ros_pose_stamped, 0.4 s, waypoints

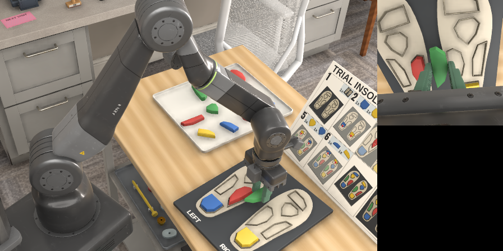R 418 -344 68, 0 1 -100, -28 -96 -1, 28. Base. Camera -363 -772 1102, 56 48 -68, 66 -75 1
pose: {position: {x: 0.4182, y: -0.3443, z: 0.0678}, orientation: {x: -0.990, y: 0.143, z: 0.000, w: 0.003}}
gripper: {position: 0.0282}
base: {forward: 0.0000, left: 0.0000, turn_left: 0.000}

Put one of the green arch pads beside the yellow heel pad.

pose: {position: {x: 0.3900, y: -0.3763, z: 0.0566}, orientation: {x: -0.998, y: 0.070, z: 0.002, w: -0.001}}
gripper: {position: 0.0012}
base: {forward: 0.0003, left: 0.0001, turn_left: 0.000}
